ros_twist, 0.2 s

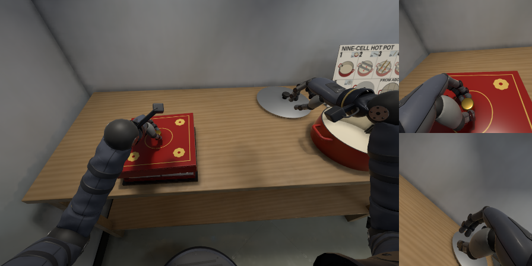R 519 -370 237, 49 8 -87, 85 15 50, 13, tips 15 33 125, 24 61 125, 6 61 125, -10 40 66, -22 39 60. L 542 105 117, 24 -37 -90, -90 -44 -6, 21, tips 15 -27 124, 23 -63 125, 6 -64 125, -10 -43 56, -22 -42 51. Base. Camera 129 -9 559, 67 -7 -74, -11 -99 0

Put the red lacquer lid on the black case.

right_twist: {linear: {x: 0.000, y: 0.000, z: 0.000}, angular: {x: 0.00, y: 0.00, z: 0.00}}
right_gripper: {position: 0.013}
right_thumb: {thumb_x: 0.000, thumb_y: 0.000, thumb_z: 0.000}
right_index: {index_x: 0.000, index_y: 0.000, index_z: 0.000}
right_middle: {middle_x: 0.000, middle_y: 0.000, middle_z: 0.000}
right_ring: {ring_x: 0.000, ring_y: 0.000, ring_z: 0.000}
right_little: {little_x: 0.000, little_y: 0.000, little_z: 0.000}
left_twist: {linear: {x: -0.001, y: -0.002, z: -0.050}, angular: {x: 0.00, y: 0.00, z: 0.00}}
left_gripper: {position: 0.007}
left_thumb: {thumb_x: 0.000, thumb_y: 0.000, thumb_z: 0.000}
left_index: {index_x: 0.000, index_y: 0.000, index_z: 0.000}
left_middle: {middle_x: 0.000, middle_y: 0.000, middle_z: 0.000}
left_ring: {ring_x: 0.000, ring_y: 0.000, ring_z: 0.000}
left_little: {little_x: 0.000, little_y: 0.000, little_z: 0.000}
cmd_vel: {linear: {x: 0.000, y: 0.000}, angular: {z: 0.00}}
